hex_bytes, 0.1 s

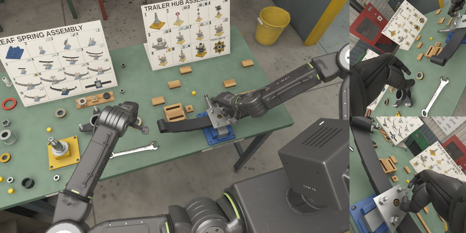R 201 853 504, -5 100 6, -66 -8 75, 14, tips 14 21 90, 14 58 92, 5 37 62, -9 34 56, -18 33 50. L -114 755 398, 0 100 1, -13 1 -99, 6, tips 12 -26 104, 13 -52 105, 5 -36 63, -8 -34 56, -18 -33 50. Base. Camera 988, 3 88 48, 100 -3 0

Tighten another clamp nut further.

7F07BE7F67F9808713D4C800800800800800800800800800800800800800800800800800800800800800EE6800800800800800800800800800800800800800800800800800800
